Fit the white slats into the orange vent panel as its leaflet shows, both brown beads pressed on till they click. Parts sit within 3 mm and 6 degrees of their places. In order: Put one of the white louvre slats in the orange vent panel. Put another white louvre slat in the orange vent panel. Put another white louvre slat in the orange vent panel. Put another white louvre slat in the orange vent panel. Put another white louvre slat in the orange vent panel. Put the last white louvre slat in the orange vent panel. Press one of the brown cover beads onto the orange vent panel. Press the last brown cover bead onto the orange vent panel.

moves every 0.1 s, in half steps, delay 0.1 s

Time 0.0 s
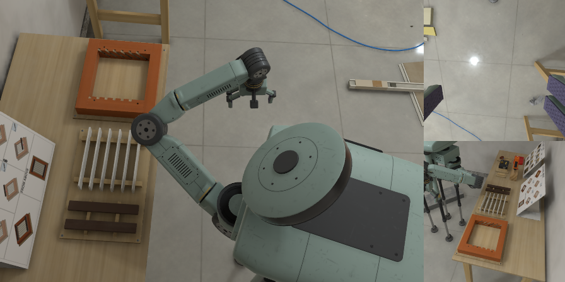C563 R554826455508599509400508498120e475802413

hold
R500494500
R500482500e500482500
R500470500e500470500
R500470500e500468500
R500484500e500482500
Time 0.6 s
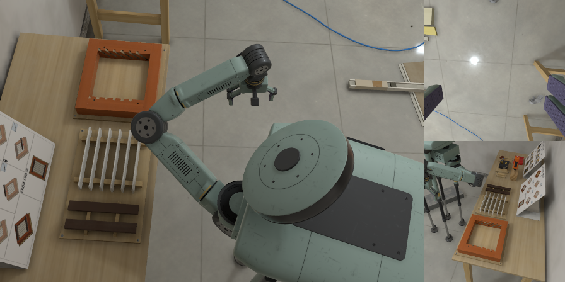C563 R554822455508599509400508498120e475798413

hold
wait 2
R500498500
hold
hold
R494500500500494500500
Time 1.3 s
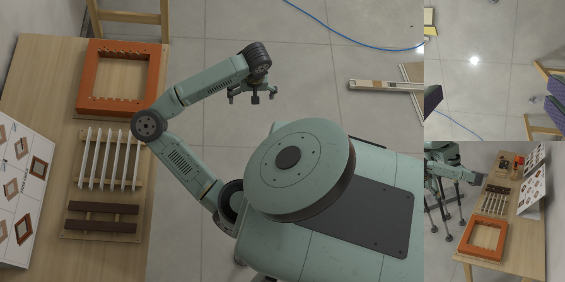C563 R554820455508599509400508498120e475796413

R486500499500488497500
R476500499499480496500
R469498500500470494500e474492467
R462498498500462494500e468490456
R451498494499456493500e465490446
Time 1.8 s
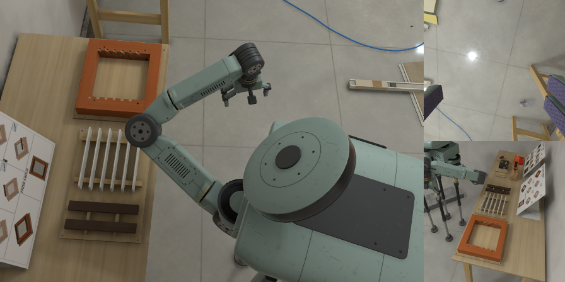C563 R549820455510599511403512479120e471795409

R444500492499450490500e461492436
R438498492501442489500e461490426
R434498487500436487500e464486417
R428498482498430486500e464490408
R425498479498428486500e470486402
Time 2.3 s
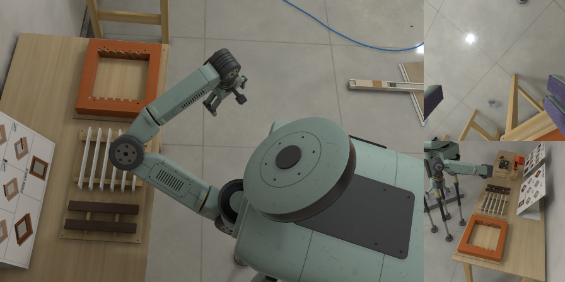C563 R532820452513598517429521433120e461792390

R424500475497424484500e475486396
R425500469499420483500e481488391
R423500465500418482500e489488384
R425500461499418480500e499486383
R430502460499418480500e507486387
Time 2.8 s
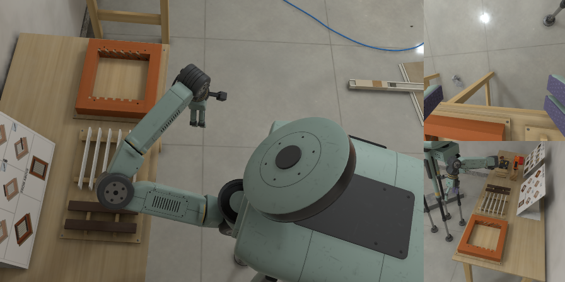C563 R512820444513596526496526404120e455789361

R433502457499418480500e515484388
R437502456500422479500e523486394
R441502455500424479500e530486399
R447502456500428479500e534488406
R454502455502432480500e537490414
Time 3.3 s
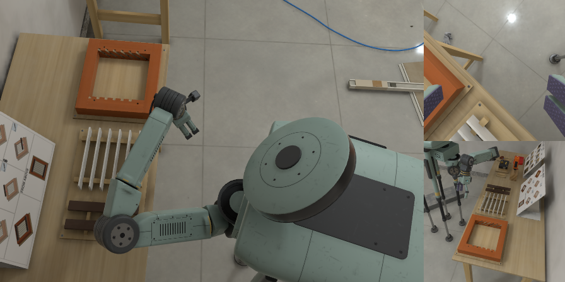C563 R495820433510593535568519429120e459786331

R461502460501438483500e539488425
R463502463501442483500e540488432
R470502465501452483500e538492442
R474502469501458486500e534492450
R479502476501464489500e529492463
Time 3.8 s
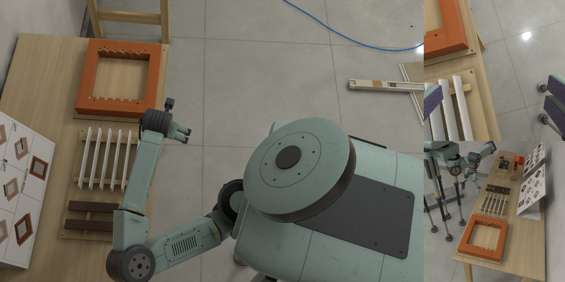C563 R485821422505591540597506475120e470783311

R486502480501472492500e524494469
R490502485502480493500e519498476
R494500492502488496500
hold
hold
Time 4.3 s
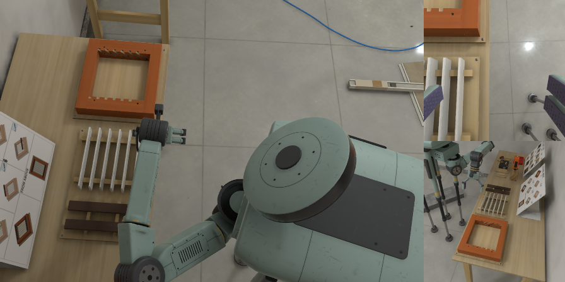C563 R482821418502591542600500495120e476782303

R485512492500500500460
R470522483500500500460
R461530478500500500460
R455532478500500500460
R455534478498500501460
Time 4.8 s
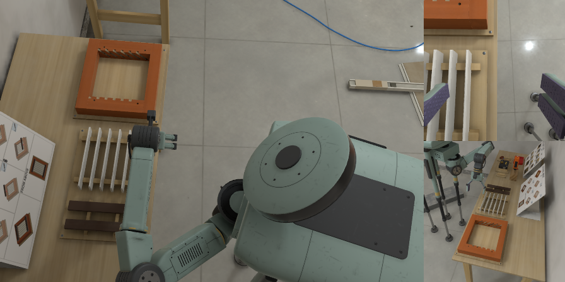C563 R475826415502591542600500495105e476786300

R458532478498500501460
R462530480500500500460
R463528481501500502460
R467522483500500500460
R473518486498500501460
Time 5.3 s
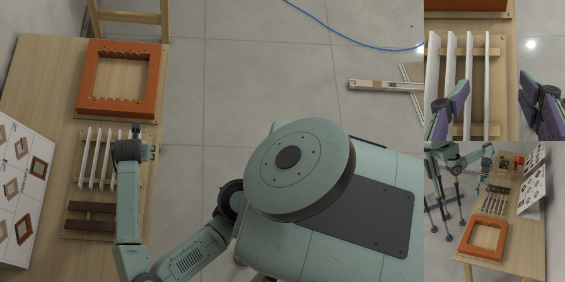C563 R464835409502590542600500495060e477794295

R486510493498500501467
hold
hold
hold
R500514500
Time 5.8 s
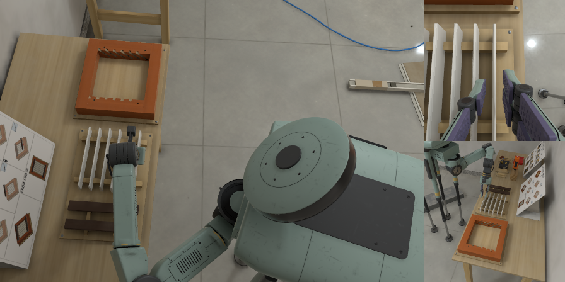C563 R462836408502591542600500495022e477796295

R500530500
R501540502
R501540502
R500532500
R502524499
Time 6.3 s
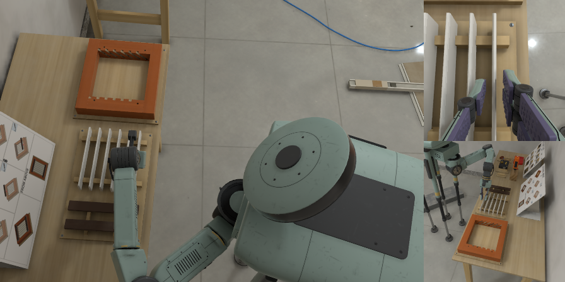C563 R462845408502591542600500495022e476799294

R502512499
hold
hold
R500500500501500502478
hold
hold
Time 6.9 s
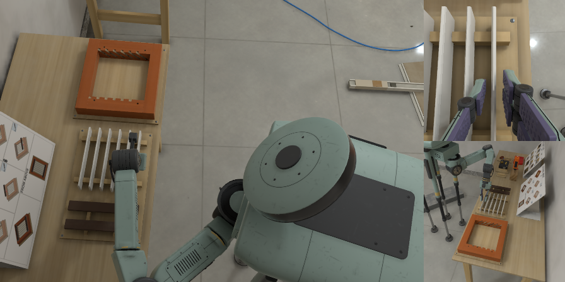C563 R462847408502591542600500495021e476800293

hold
hold
hold
hold
hold
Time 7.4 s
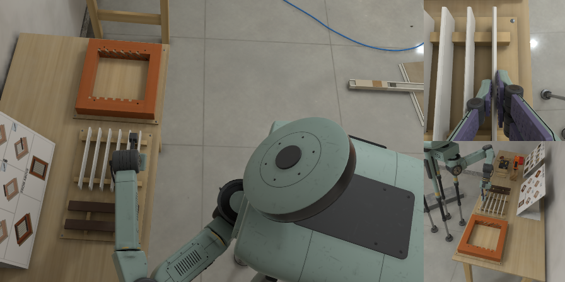C563 R462847408502591542600501495005e477801293

R498496501
R497478500500500497500
R499458498500500494500
R499436498499500493500
R500426500498500488500
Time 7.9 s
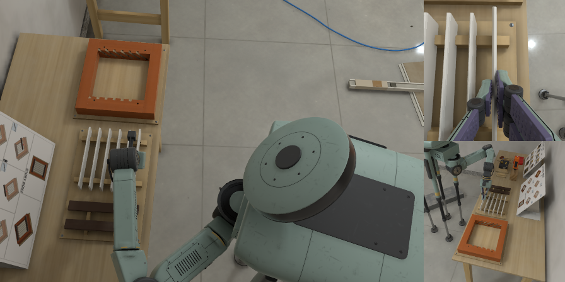C563 R462843408503590543600499495005e477799294

R503446497498500479500
R508476494500500469500
R509496492499500464500
R511504491497500463500
R512508490499500464500
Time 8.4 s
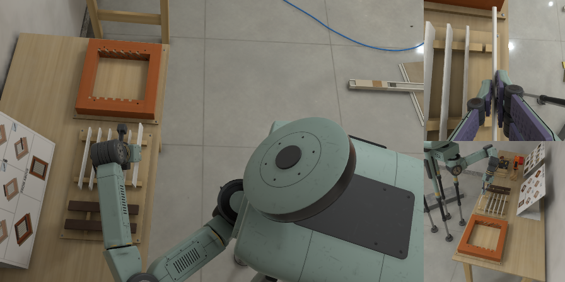C563 R463831406523588541597477495005e474799297

R512508490499500464500
R512508490497500463500
R512508490497500463500
R514510491499500464500
R512510493498500470500
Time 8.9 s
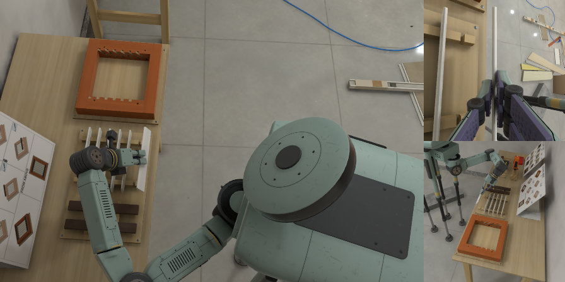C563 R466833404552576540583445496005e470808299

R509508492498500476500
R506504495499500483500
hold
hold
R500500500500500500500
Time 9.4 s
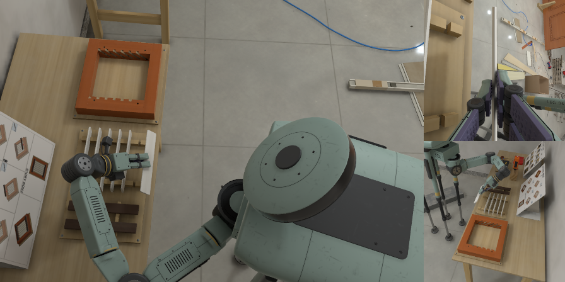C563 R468835402566564539571430497005e469813299

hold
hold
B502497500
B505493500
B509487500
B512482500
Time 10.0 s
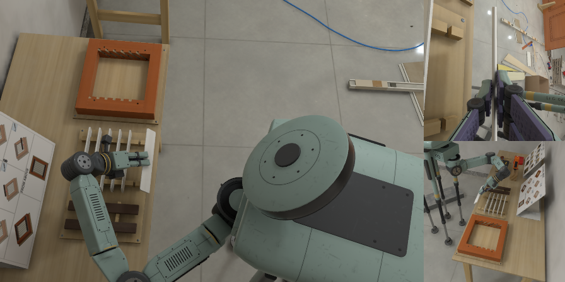C563 R468835404566564539571430497005e469814301

B516477500
B519473500
B521470500
B523467500
B526463500
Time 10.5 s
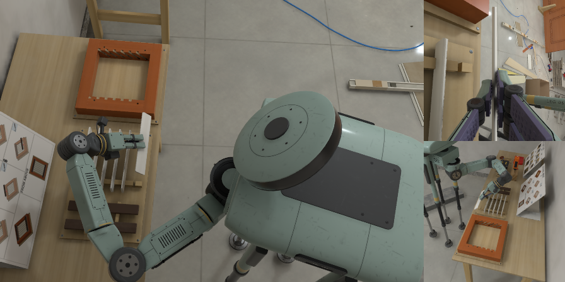C563 R463835421566564539571430497005e464814316

B528460500
B529459500
B530457500
B529457500
B530457500
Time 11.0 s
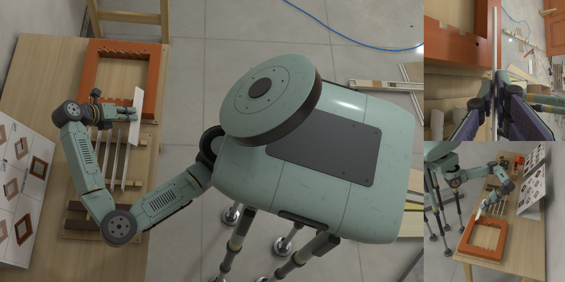C563 R455835446566564539571430497005e456813341

B529459500
B527461500
B526462500
B525465500
B522468500
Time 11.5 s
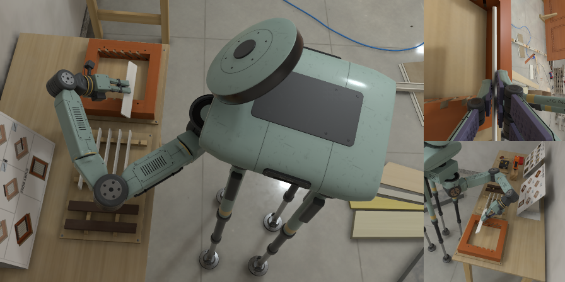C563 R448835472566564539571430497005e449813367

B519472500
B516477500
B513482500
B510486501
B507491500
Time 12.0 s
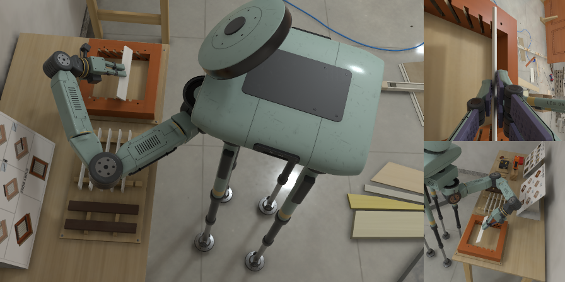C563 R443835487566564539571430497005e444813384

hold
hold
hold
hold
hold
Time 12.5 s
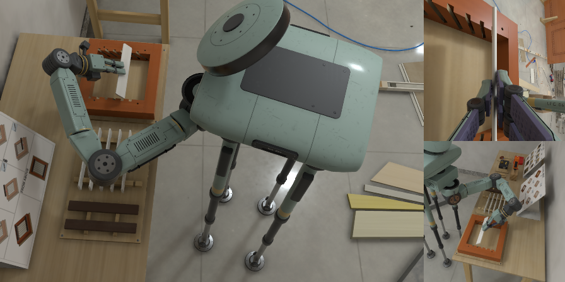C563 R442835489566564539571430497005e443813386

hold
hold
R508512504500500497500
R516524507502500496500
R517524504
R516518500
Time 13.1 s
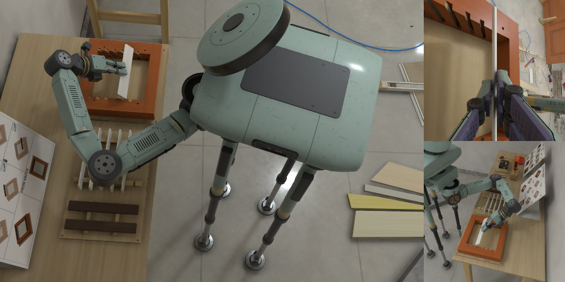C563 R444838490567563540570428496005e443816386

R514514498499500498500
R514514498
R517518499
R521522500
R524524501
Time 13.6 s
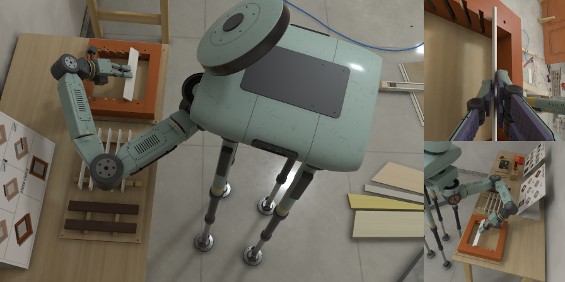C563 R448842490568562539569428496005e444818385

R524524498
R524524498
R521520498
R513512500
hold
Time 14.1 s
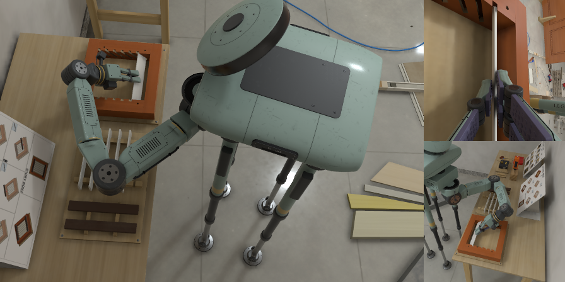C563 R455849490567563539569428496005e446822382

R500500500
hold
R500500500500500500510
R500500500500500500506
hold
hold
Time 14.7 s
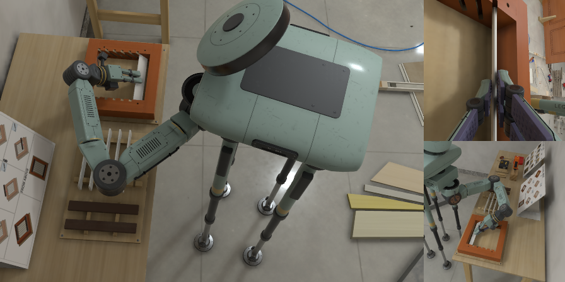C563 R455849490567563539569428496010e447822382

R497498500
R487484500
R475466498501500502510
R474454475501500507500
R479450447500500516500
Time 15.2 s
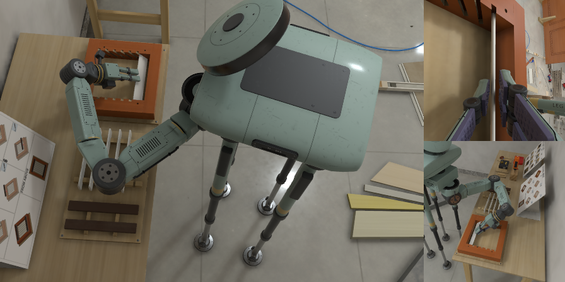C563 R453845489567563540569428496013e446820383

R491452421501500523500
R501460405502502527500
R505472397500502528500e588480431
R505482391502500530500
R507494390502500530500
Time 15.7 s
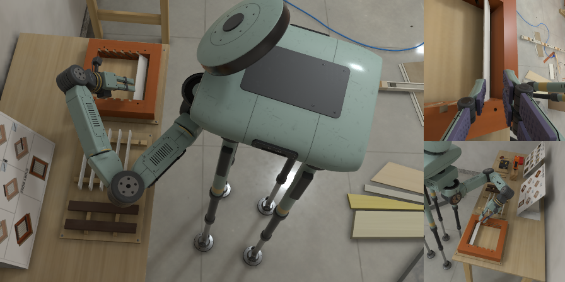C563 R450834468552575540583445495022e462813368

R505504391500502531500
R504510390500502531500e609528455
R504512390499500530500e625502462
R505512388499500530500e640482471
R505510391500502531500
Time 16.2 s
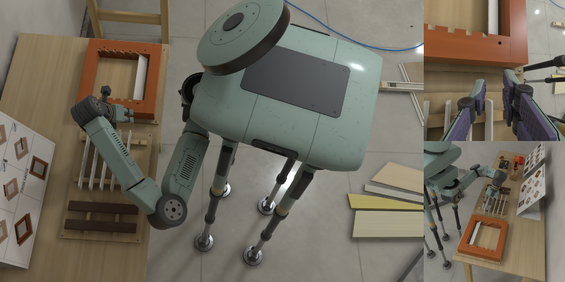C563 R451835438528586542596471495022e493818354

R505510394500502531500
R504512400500500528500
R503510419500500521500
R502508446499500514500e546520505
R499504474498500507500e528498502
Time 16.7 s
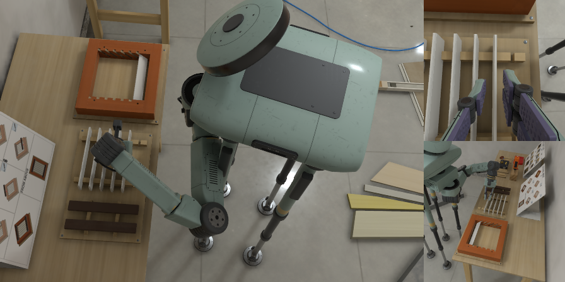C563 R453837412505590543600497495022e520829353

R499502493
hold
hold
R500512500e491524502
R503524500e491540505
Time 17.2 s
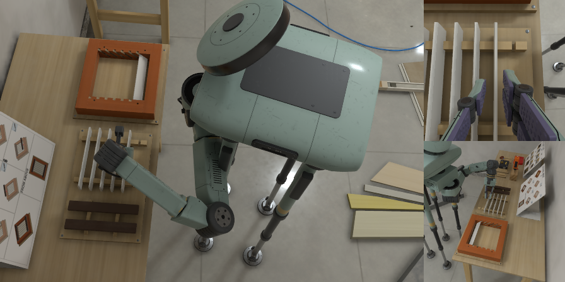C563 R453838408502591542600500495022e524828353

R503534500e494550508
R503534500
R500528500
R500520500
R500510500
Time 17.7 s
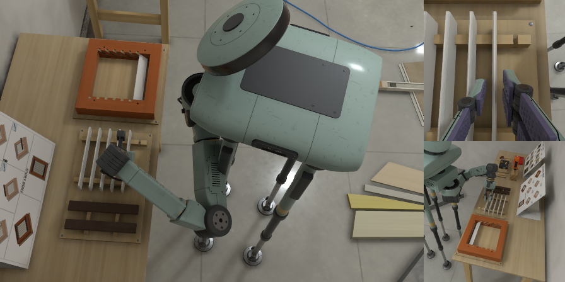C563 R453846408502591542600500495022e523839355

hold
hold
R500500500500500500478
hold
hold
hold
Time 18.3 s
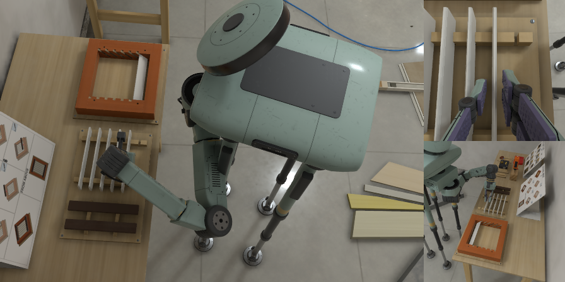C563 R453847408502591542600500495018e523840355

hold
hold
hold
hold
R500496500
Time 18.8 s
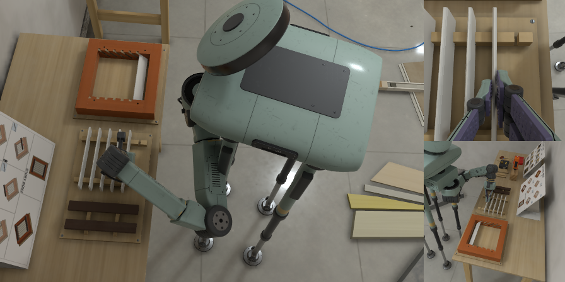C563 R453847408502591542600500495005e523840355

R500478500500500497500e499468493
R498456501e494440490
R495436510499500493500e494394487
R492426525500500487500
R484448555499500480500e465364498
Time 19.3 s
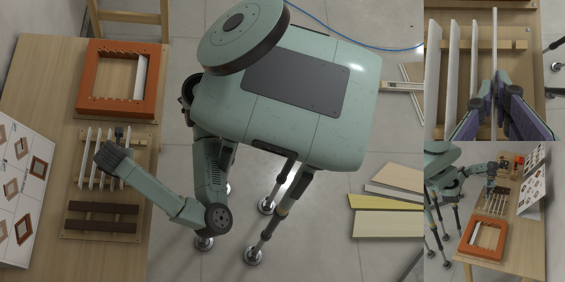C563 R453838409505591542600497495005e522826353

R477474585501500476500e440378506
R474492600501500473500e405422512
R474500606501500473500e386452517
R474506606500500472500e384460524
R475506607500498472500e384468533
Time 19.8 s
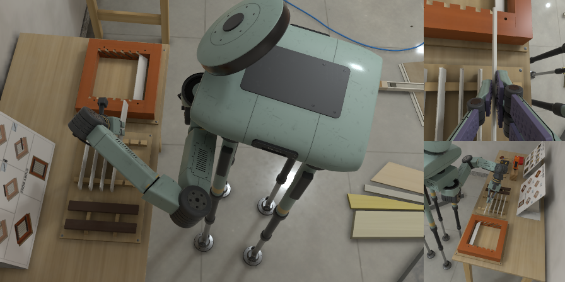C563 R447831431525588540597475495005e502800355

R475504604501498473500e384482540
R475506604501500473500e381502545
R475508604499500474500
R475508604499498474500
R475508604501498473500
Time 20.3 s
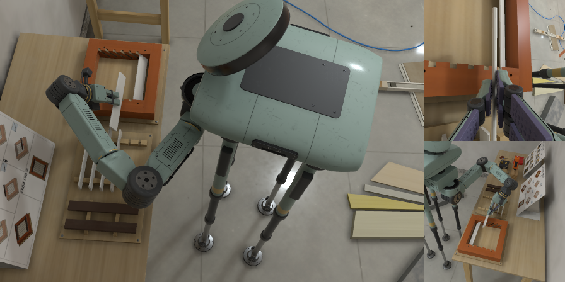C563 R440832459548579539587450495005e469796367

R478510605501500473500
R486514595501500476500
R494518586499498480500e436514564
R506520560500498487500e464512538
R514520538e481508521
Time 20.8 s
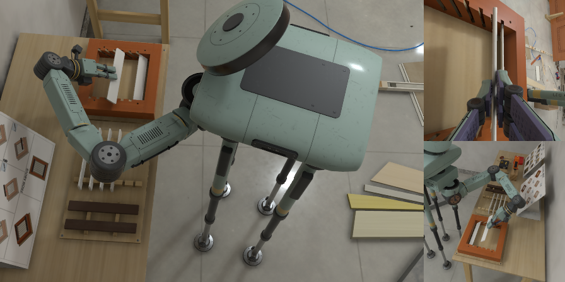C563 R436835485564566538573432496005e446799386

R510512515e494508505
R504504505e498504501
hold
hold
R504506499499500498500
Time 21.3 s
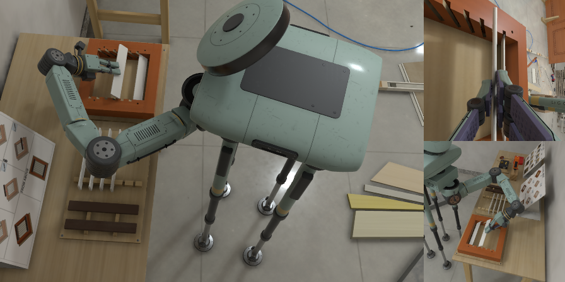C563 R438838490566565539571430496005e443800389

R509514498
R512514498
R513514500
R518518500500498500500
R523522499
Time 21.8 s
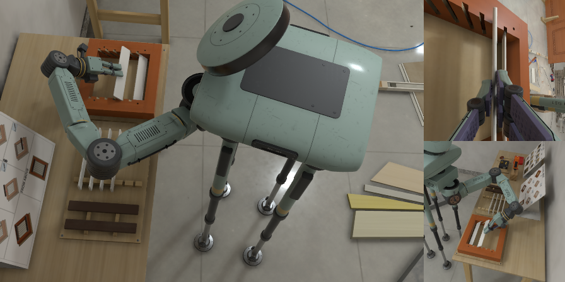C563 R440841490566564539571429497005e444801388

R524526498
R524526498
R523524499
R521520498
R512512498500500500500
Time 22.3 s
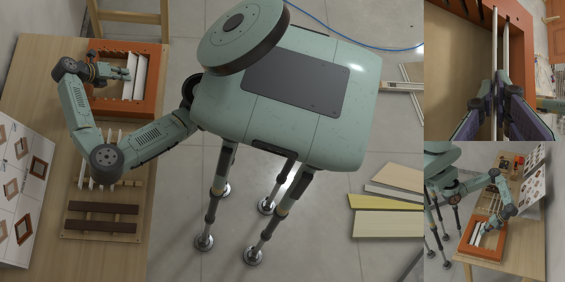C563 R447847490566564539571429497005e446804385

hold
R500500500
hold
R500500500500500500510
R500500500500500500506
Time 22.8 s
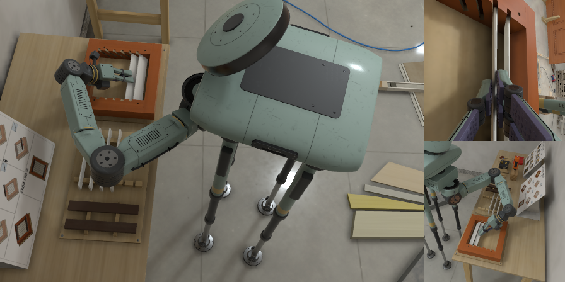C563 R448849490566564539571429497005e446805384

hold
hold
R498498501
R487482500
R476466497500500500510
R474456475501500507500
